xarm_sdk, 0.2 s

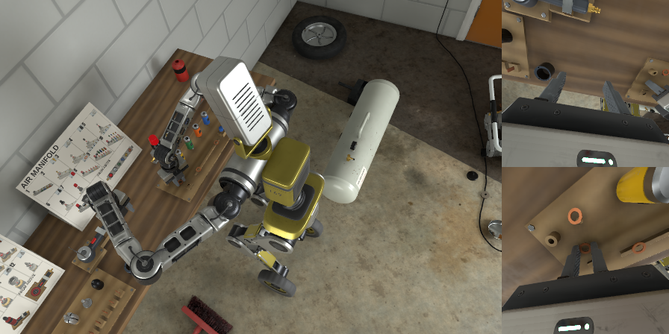R 369 117 820, 0 0 -100, -33 -94 0, 21. L 399 375 958, 0 0 -100, 0 -100 0, 70. Base. Camera -395 591 2234, 32 -40 -86, -88 -46 -12
right.set_servo_cartesian([369.2, 116.5, 820.0, -179.9, 0.0, -19.5])
right.set_gripper_position(162)
left.set_servo_cartesian([398.9, 374.6, 957.5, -179.9, -0.1, 0.0])
left.set_gripper_position(538)
base.move(0.0, 0.0, 0.0)

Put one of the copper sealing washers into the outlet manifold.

right.set_servo_cartesian([369.2, 116.4, 819.0, -180.0, 0.0, -19.5])
right.set_gripper_position(133)
left.set_servo_cartesian([399.1, 374.6, 957.6, -179.9, -0.1, 0.0])
base.move(0.1, 0.0, 0.0)
